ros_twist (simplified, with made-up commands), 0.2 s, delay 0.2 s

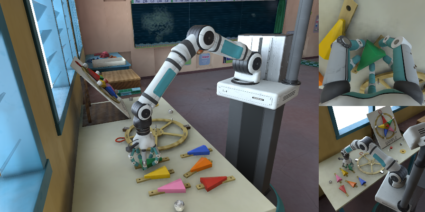R 688 -102 24, 1 0 -100, -61 -80 0, 63, tips 0 -39 147, 37 -12 147, 23 32 147, -23 33 147, -38 -13 147. Base. Camera 1126 566 610, -58 -72 -37, -77 64 -5

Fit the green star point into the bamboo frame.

twist: {linear: {x: 0.002, y: 0.004, z: 0.037}, angular: {x: 0.00, y: 0.00, z: 0.00}}
gripper: {position: 0.060}
thumb: {thumb_x: 0.000, thumb_y: 0.010, thumb_z: 0.000}
index: {index_x: -0.010, index_y: -0.001, index_z: 0.000}
middle: {middle_x: -0.005, middle_y: -0.006, middle_z: 0.000}
ring: {ring_x: 0.007, ring_y: -0.007, ring_z: 0.000}
little: {little_x: 0.005, little_y: 0.001, little_z: -0.001}
cmd_vel: {linear: {x: 0.000, y: 0.000}, angular: {z: 0.00}}
